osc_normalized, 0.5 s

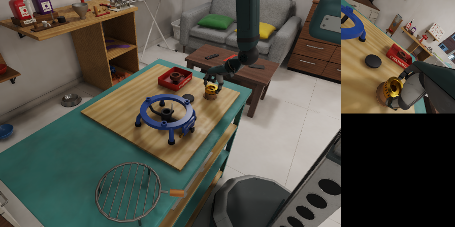R 462 29 59, 5 3 -100, 100 -1 5, 33, tips 15 13 124, 15 78 125, 6 44 69. Camera 9 757 605, 54 -54 -65, -70 -71 2

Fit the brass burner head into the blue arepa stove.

[0.042, 0.280, 0.328, 0.001, -0.002, 0.171, 0.62, 0.000, 0.000, 0.000, 0.000, 0.000, 0.000, 0.000, 0.001, -0.027]
